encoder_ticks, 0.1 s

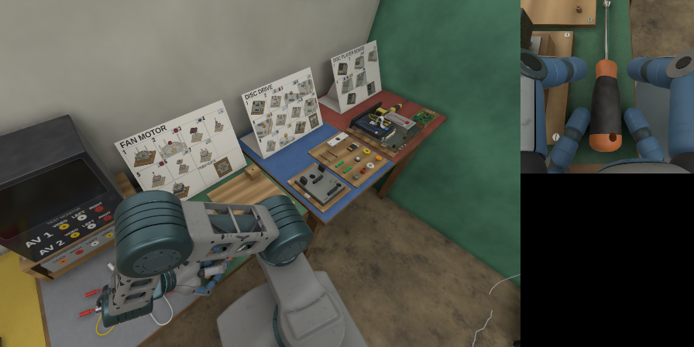R joints -1 -91 47 112 31 67 -84, 311 165 843, 24 -73 -64, -81 21 -54, 60, tips 0 -39 157, 39 0 157, 0 40 157, -39 0 157. Torso joints 592. Base. Camera 13 135 1562, 62 -24 -75, -37 -93 0
2031,1011,2584,3323,2402,2807,1092,60,0,-39,157,39,0,157,0,40,157,-39,0,157,592,0,0,2048

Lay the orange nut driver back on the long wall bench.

2014,1020,2534,3340,2435,2839,1060,60,0,-39,157,39,0,157,0,39,157,-40,0,157,592,0,0,2048
